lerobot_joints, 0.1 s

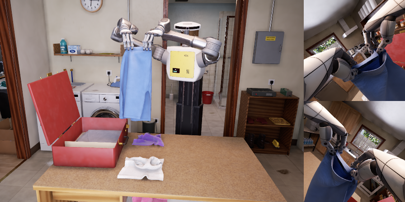R joints 105 70 -78 107 91 -40 32, 705 -122 649, 26 28 -93, 73 58 37, 0, tips 19 50 132, 29 64 137, 7 62 137, -12 53 131. L joints 96 39 -58 110 48 -97 82, 676 -12 648, 37 -5 -93, -93 2 -37, 0, tips 19 -53 130, 27 -65 136, 7 -64 136, -11 -57 132. Torso joints 864. Base. Camera 1974 753 729, -84 -47 -27, -49 87 1
{"right_j1.pos": 105.0, "right_j2.pos": 70.3, "right_j3.pos": -78.4, "right_j4.pos": 106.7, "right_j5.pos": 90.8, "right_j6.pos": -39.8, "right_j7.pos": 32.1, "right_grip.pos": 0, "right_thumb_x.pos": 18.7, "right_thumb_y.pos": 50.4, "right_thumb_z.pos": 132.0, "right_index_x.pos": 29.4, "right_index_y.pos": 63.6, "right_index_z.pos": 136.7, "right_middle_x.pos": 6.6, "right_middle_y.pos": 62.3, "right_middle_z.pos": 136.9, "right_ring_x.pos": -11.7, "right_ring_y.pos": 53.2, "right_ring_z.pos": 131.0, "left_j1.pos": 95.8, "left_j2.pos": 39.5, "left_j3.pos": -57.8, "left_j4.pos": 110.3, "left_j5.pos": 47.6, "left_j6.pos": -96.9, "left_j7.pos": 82.3, "left_grip.pos": 0, "left_thumb_x.pos": 19.3, "left_thumb_y.pos": -53.0, "left_thumb_z.pos": 129.9, "left_index_x.pos": 26.9, "left_index_y.pos": -65.0, "left_index_z.pos": 136.2, "left_middle_x.pos": 7.2, "left_middle_y.pos": -63.7, "left_middle_z.pos": 135.6, "left_ring_x.pos": -11.1, "left_ring_y.pos": -56.7, "left_ring_z.pos": 131.7, "t1.pos": 863.9, "forward.pos": 0.0, "left.pos": 0.0, "turn_left.pos": 0.0}

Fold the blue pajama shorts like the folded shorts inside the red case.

{"right_j1.pos": 105.0, "right_j2.pos": 70.2, "right_j3.pos": -78.4, "right_j4.pos": 106.7, "right_j5.pos": 90.9, "right_j6.pos": -39.8, "right_j7.pos": 31.9, "right_grip.pos": 0, "right_thumb_x.pos": 22.7, "right_thumb_y.pos": 84.3, "right_thumb_z.pos": 111.0, "right_index_x.pos": 20.3, "right_index_y.pos": 36.3, "right_index_z.pos": 124.3, "right_middle_x.pos": 5.4, "right_middle_y.pos": 46.6, "right_middle_z.pos": 128.4, "right_ring_x.pos": -11.7, "right_ring_y.pos": 53.1, "right_ring_z.pos": 131.0, "left_j1.pos": 95.8, "left_j2.pos": 39.6, "left_j3.pos": -57.8, "left_j4.pos": 110.3, "left_j5.pos": 47.6, "left_j6.pos": -96.9, "left_j7.pos": 82.3, "left_grip.pos": 0, "left_thumb_x.pos": 22.3, "left_thumb_y.pos": -80.7, "left_thumb_z.pos": 113.7, "left_index_x.pos": 20.9, "left_index_y.pos": -38.6, "left_index_z.pos": 124.3, "left_middle_x.pos": 6.1, "left_middle_y.pos": -49.7, "left_middle_z.pos": 128.7, "left_ring_x.pos": -11.1, "left_ring_y.pos": -56.4, "left_ring_z.pos": 131.5, "t1.pos": 864.0, "forward.pos": 26.2, "left.pos": -50.4, "turn_left.pos": 1.9}
